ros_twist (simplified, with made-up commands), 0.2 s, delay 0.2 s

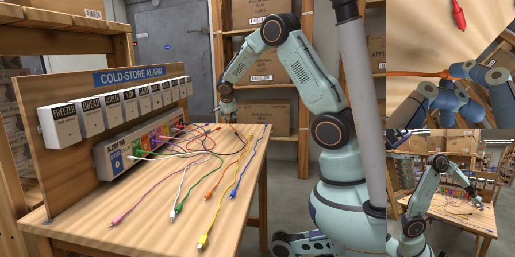R 419 -369 57, 11 -58 -81, 17 -79 59, 18, tips 0 29 103, 11 0 142, -11 -1 142. Base. Camera 103 909 371, 37 -89 -26, -93 -36 -8

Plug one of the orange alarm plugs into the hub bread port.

twist: {linear: {x: 0.060, y: 0.199, z: 0.065}, angular: {x: 0.00, y: 0.00, z: 0.67}}
gripper: {position: 0.023}
thumb: {thumb_x: 0.000, thumb_y: 0.000, thumb_z: 0.000}
index: {index_x: 0.000, index_y: 0.000, index_z: 0.000}
middle: {middle_x: 0.000, middle_y: 0.000, middle_z: 0.000}
cmd_vel: {linear: {x: 0.000, y: 0.000}, angular: {z: 0.00}}
